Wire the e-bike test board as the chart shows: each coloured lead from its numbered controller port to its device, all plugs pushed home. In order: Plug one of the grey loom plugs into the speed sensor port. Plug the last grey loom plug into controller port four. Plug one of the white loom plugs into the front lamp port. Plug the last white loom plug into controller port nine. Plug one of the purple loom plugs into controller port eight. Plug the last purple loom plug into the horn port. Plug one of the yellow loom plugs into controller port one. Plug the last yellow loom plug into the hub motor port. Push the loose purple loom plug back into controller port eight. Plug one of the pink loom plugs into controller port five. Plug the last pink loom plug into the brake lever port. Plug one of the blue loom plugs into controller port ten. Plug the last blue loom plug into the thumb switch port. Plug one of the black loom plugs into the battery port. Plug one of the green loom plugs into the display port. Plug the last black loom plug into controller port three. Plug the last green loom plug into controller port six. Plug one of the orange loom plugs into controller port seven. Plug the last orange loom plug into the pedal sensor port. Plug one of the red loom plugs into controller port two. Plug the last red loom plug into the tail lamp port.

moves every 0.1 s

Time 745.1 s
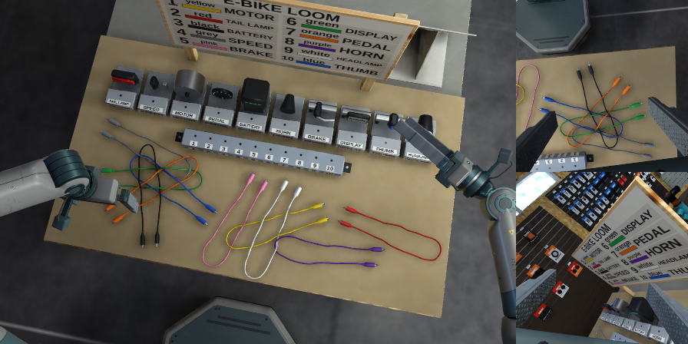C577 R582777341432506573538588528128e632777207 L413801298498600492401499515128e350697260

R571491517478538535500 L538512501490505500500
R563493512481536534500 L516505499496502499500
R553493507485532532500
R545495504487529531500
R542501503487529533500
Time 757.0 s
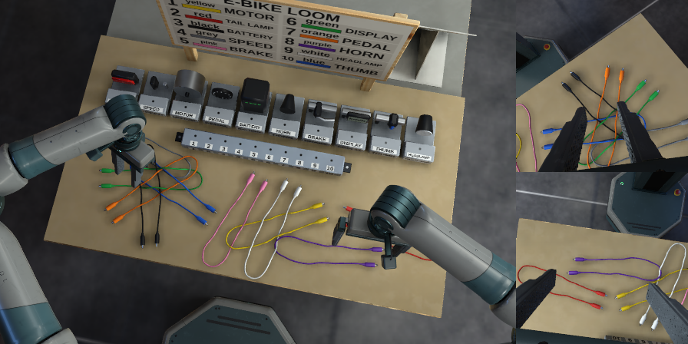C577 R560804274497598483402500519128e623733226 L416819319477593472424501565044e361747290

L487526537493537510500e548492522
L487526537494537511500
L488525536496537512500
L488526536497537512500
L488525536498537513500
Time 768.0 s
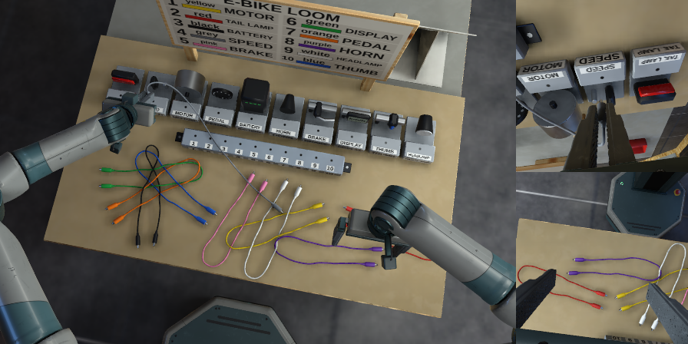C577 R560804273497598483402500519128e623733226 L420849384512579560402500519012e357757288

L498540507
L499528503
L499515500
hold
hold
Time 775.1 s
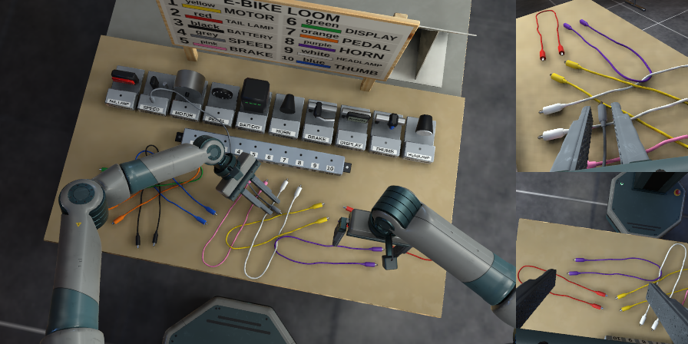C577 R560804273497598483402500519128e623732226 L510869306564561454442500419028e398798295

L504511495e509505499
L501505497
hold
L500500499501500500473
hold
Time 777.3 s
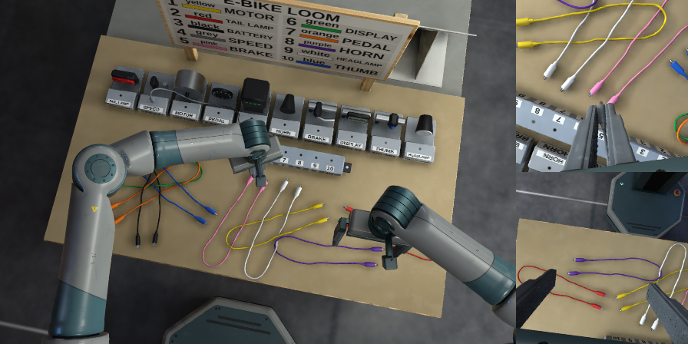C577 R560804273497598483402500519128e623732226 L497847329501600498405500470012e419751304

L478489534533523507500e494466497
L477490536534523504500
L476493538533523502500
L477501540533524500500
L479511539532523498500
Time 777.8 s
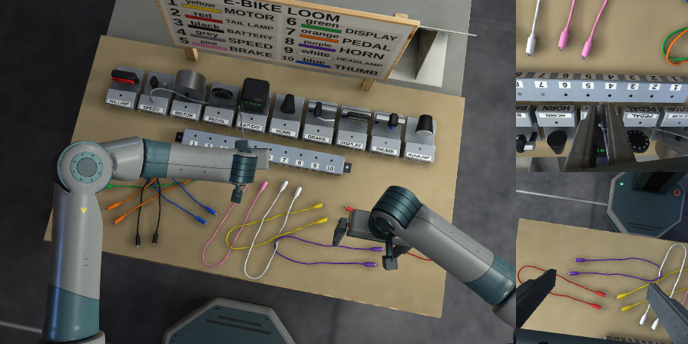C577 R560804273497598483402500519128e623732226 L489844342500592539400501499012e413741304

L486527530524518497500e471539503
L493539518515511498500e481551503
L498541508
L500534503
L500521501
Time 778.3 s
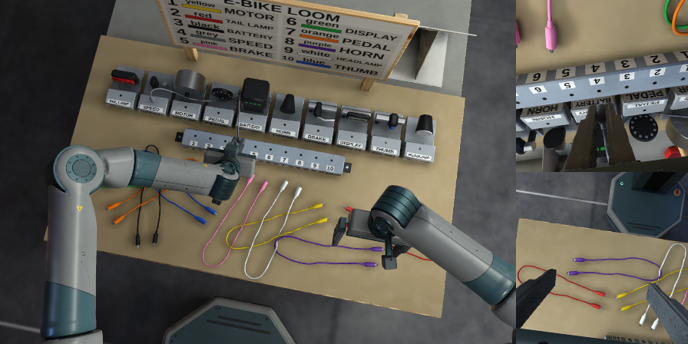C577 R560804273497598483402500519128e623733225 L484857352511579561402500518012e406756304

hold
hold
hold
hold
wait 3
L498499499
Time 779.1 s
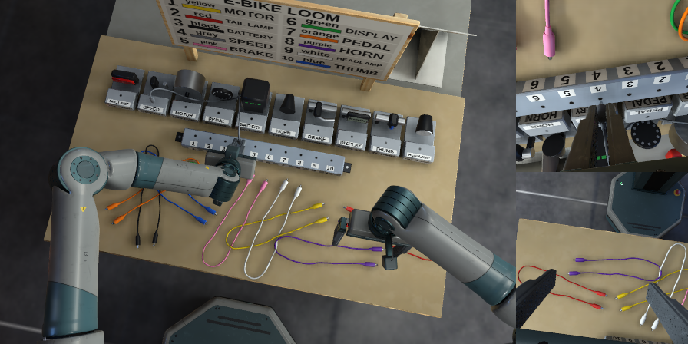C577 R560804273497598483402500519128e623733225 L485860352511579561402500519012e406759304

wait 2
L499501500
L499503500
L499506500
L499509499
L499512499
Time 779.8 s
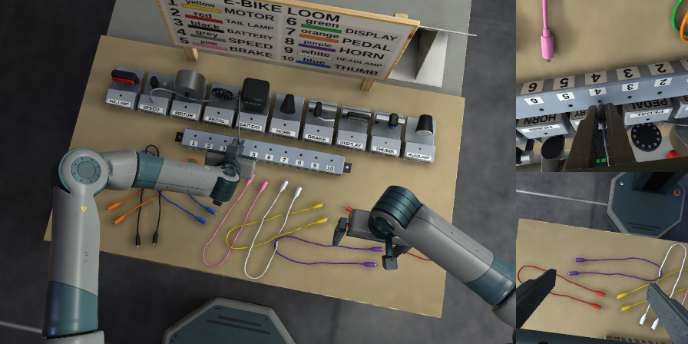C577 R560804273497598483402500519128e623733225 L484862353511579561402500519012e406761304

L499515498
L498514498
L498511498e505505500
L498503499
L498498499498500500500
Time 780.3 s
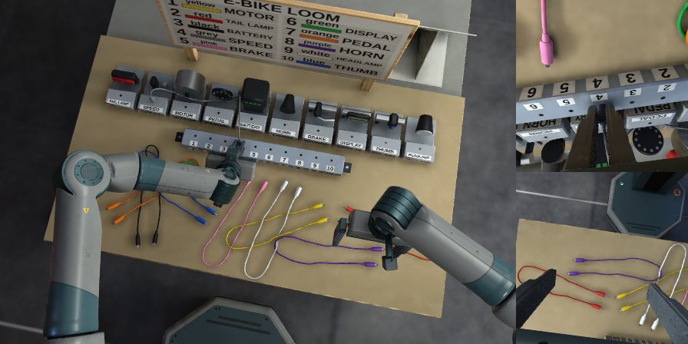C577 R560804273497598483402500519128e623733226 L485864353512578562402500519012e407763304

L498497499
hold
hold
hold
L498497498501500500517
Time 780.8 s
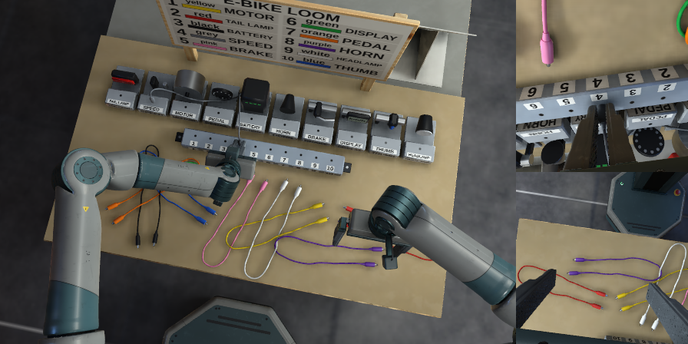C577 R560804273497598483402500519128e623733225 L485864353512579561402501519012e407762304

hold
hold
L499499499500500500500
R493505503499494500460 L498492495
R483514511496484501460 L496478486
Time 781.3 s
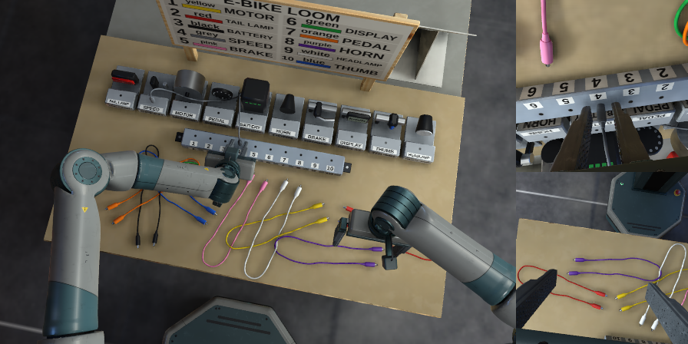C577 R560804273497598483402500517111e623733226 L484863352512578561402500519029e406761304

R473523517493473501460 L491461475498500500500
R468527521491466500460 L484449467496500501500e480456497
R467527521490463499460e456512561 L473442463492500502500e472446494
R469526520490462498478 L463440462488500503500e463440489
R472524518491461497500 L453443462485500503500e452443484
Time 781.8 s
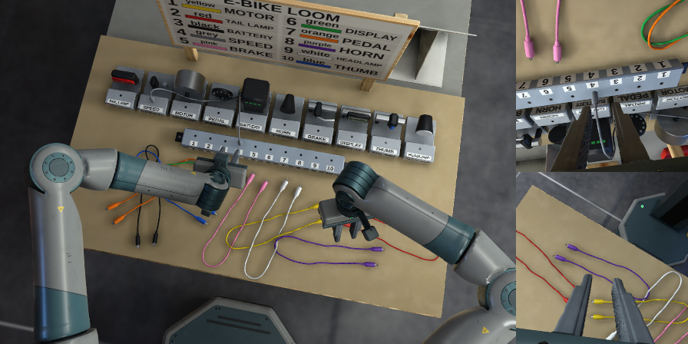C577 R549814281508595471403500474028e609737247 L477844340511582556402500519029e397745303

R473524517491461496500 L444448464482500503500e444448478
R474523516492460495500 L437456465481500504500e439456474
R474523516492460494500 L431463465479499504500e437465470
R475522516493460493500 L427472464478500504500e435475467
R475521516494461492500e443505535 L424480462477500504500
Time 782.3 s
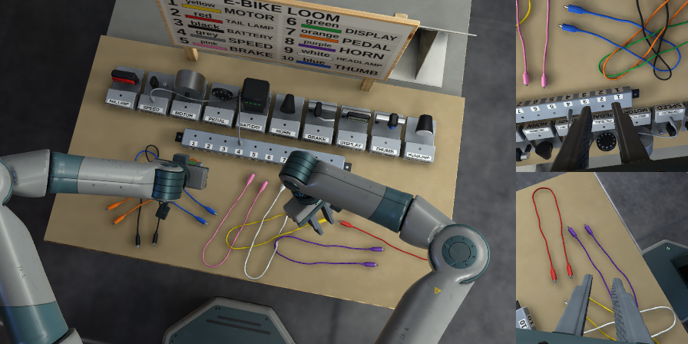C577 R539824288531590470432499427028e588742265 L453827327506594533402500519029e372727292

R476520516495461491500e440495531 L423487462477500504500
R477520515496461490500e442496527 L422493461477500505500e437514466
R478520516497461490500e445502523 L422497461478500505500e440523466
R478521516498461490500e450508520 L422499461478500504500e444524464
R478521516499460490500e452510517 L423500461480500504500
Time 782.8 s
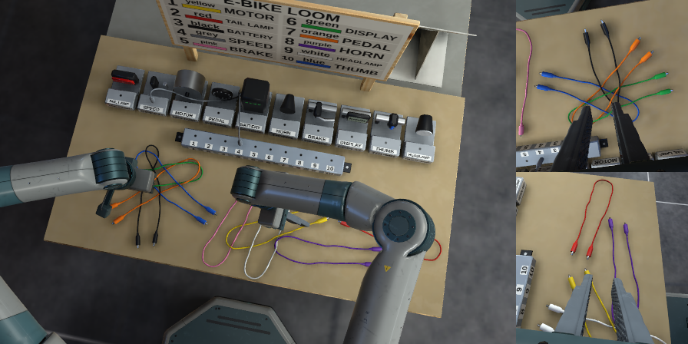C577 R529833295555583488480500402028e565742276 L421824312501600504402501519029e346731277

R477521516500460490500e455509514 L425499462482500504500e451525460
R477522515501460490500 L431499464485500504500e456527461
R476523516503461491500 L439499469489500503500e462526463
R476524517504461491500 L455499477492500502500e474516472
R476525518505461491500e469517506 L474499486
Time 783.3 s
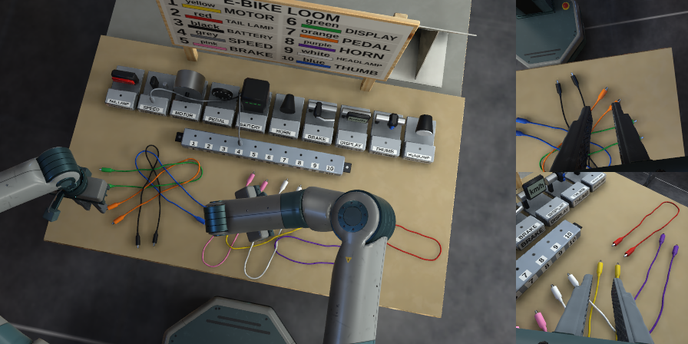C577 R519842302563574523535500406028e548745281 L395824299498599485402501519029e328740260

R476529519505460491500e473522505 L489499493e496502495
R477532521506460492500
R481536521506463493500
R488540519506469495500e496533501 Le501500502
R495535514505478497500e507536499
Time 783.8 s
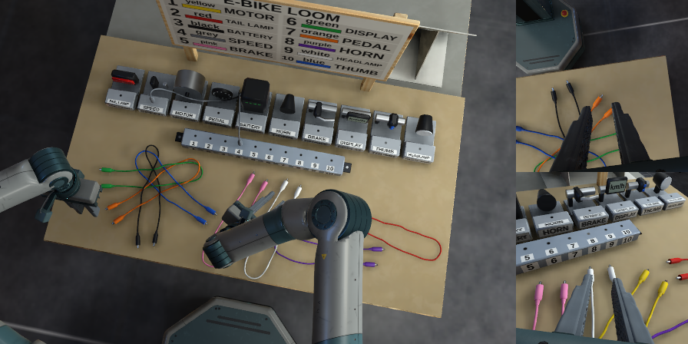C577 R511856311549564559577499436028e539755282 L392824297497598483402501519029e327740258

R499522508503487499500e511527499 Le501501502
R501510503
hold
hold
hold
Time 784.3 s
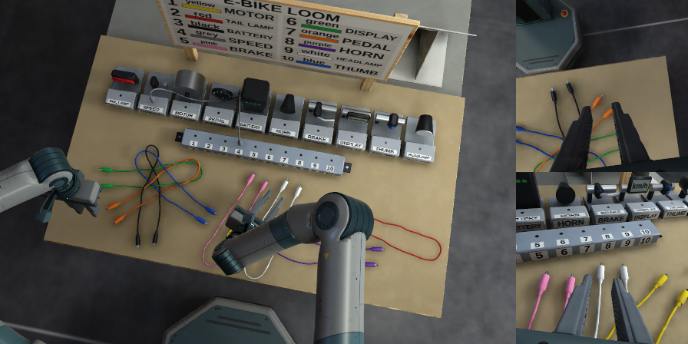C577 R510861313543562566584500446028e542761282 L392824297497598483402501519029e327740258

hold
hold
R502499499 L502499499
R503499499 L503499498
hold
hold
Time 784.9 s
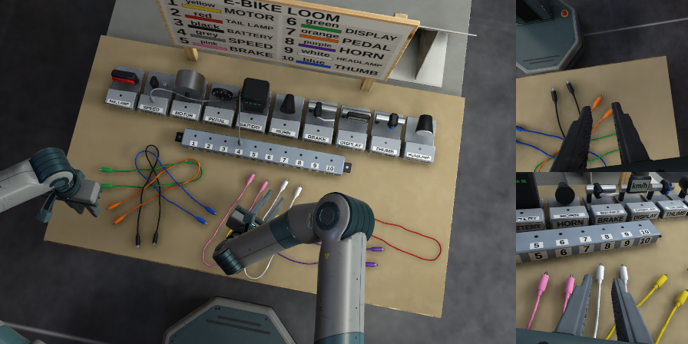C577 R511861313543562566584500446028e542761282 L392824297497598483402501519029e327740259

hold
hold
R506507510500499500500e512512498
R512515520500498499500e527528494
R517522526500497499500e538540490
R518523526e537542488
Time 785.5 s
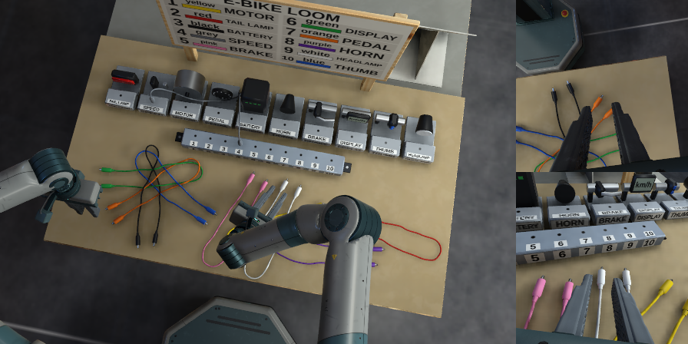C577 R513865318542562566585499447028e548768280 L392824297498598483402501519029e327740259

R514522519501498500500e527536489
R509518512e518529491
R504511506e509519494
hold
hold
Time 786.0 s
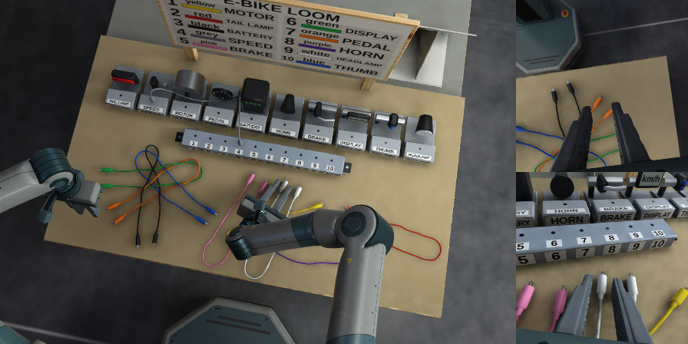C577 R517872323541561567585499448028e556778277 L392824297497598483402501519029e327740259

R501501500500500500473
L501499500
hold
hold
hold
hold
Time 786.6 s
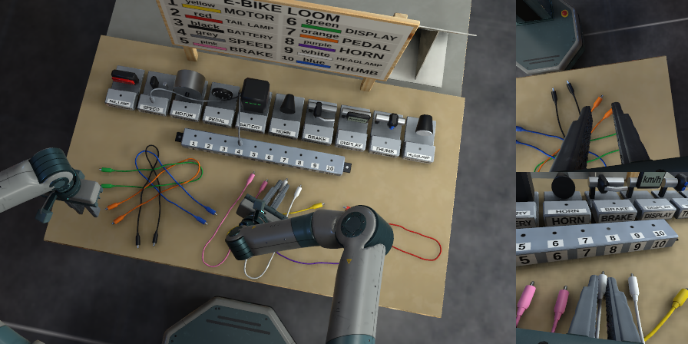C577 R516872324541561568586500448012e556778277 L392824297497598483402501519029e327740259

R503484499
R503466497499502501500
R500443492496508503500
R499430484493515506500
R496423474490522508500e507452503
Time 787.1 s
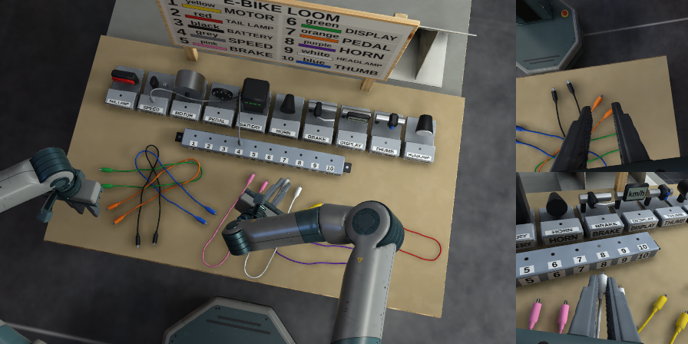C577 R517855321544566560580500440012e559769278 L392824297497598483402501519029e327740259

R496420466488527511500e501437503 Le502500502
R495420459487531513500e497422500
R495420454487533515500e496413495
R494422452488535517500e506423489
R494425452489535518500e516436484
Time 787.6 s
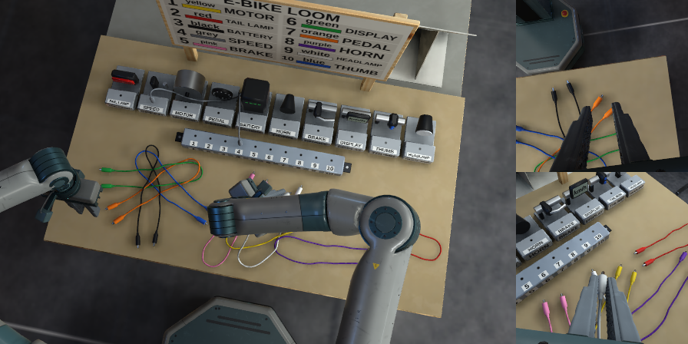C577 R515824305548583528548501412012e560740277 L392824297497598483402501519029e327740259

R495428455491536519500e521441479
R496429457492536520500e527448475
R496428462495536521500e533455472
R495427466497535521500e538464470
R496424472499535521500e539466467
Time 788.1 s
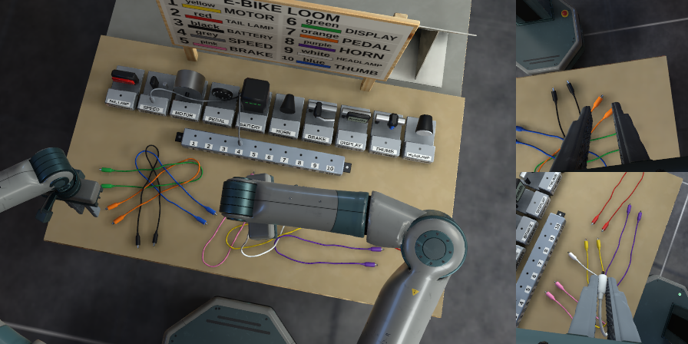C577 R513795290530595502502501400012e572719267 L392824297497598483402501519029e327740259

R498422478501535521500e539468464
R499420485503535521500e537468461
R499417491505535521500e534469460
R500414495507535520500e530469459
R501411498509535519500e525467458
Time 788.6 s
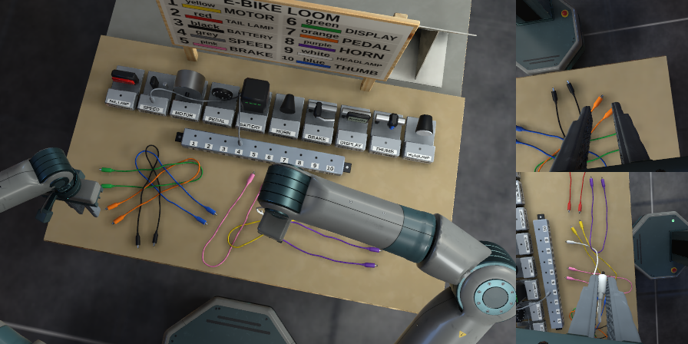C577 R512763286501600500454501411012e587706251 L392824297497598483402501519029e327740259

R503410502510533517500e518467459
R505410507511531515500e511467462
R509417517511527512500e504472470
R512428524510523510500e499478479
R511452521507515506500
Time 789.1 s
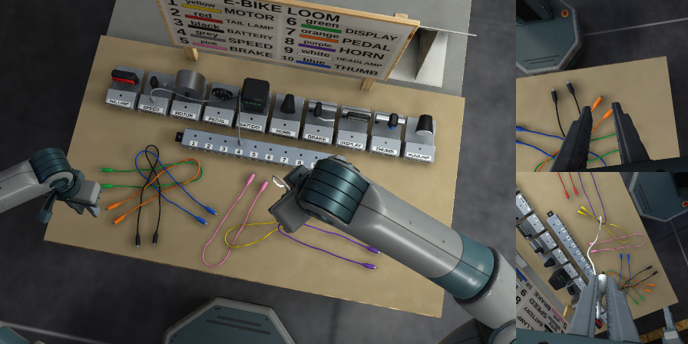C577 R514732290486598516425500434012e592693237 L392824297497598483402501519029e327740259

hold
R504491504502503501500
hold
hold
hold
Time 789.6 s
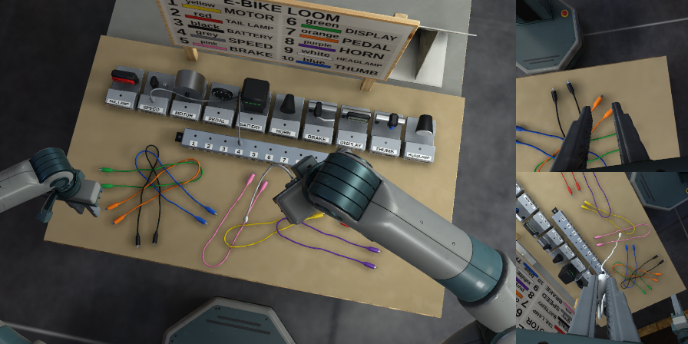C577 R516726294484597520420500440012e592691235 L392824297497598483402501519029e327740259

hold
hold
hold
hold
hold
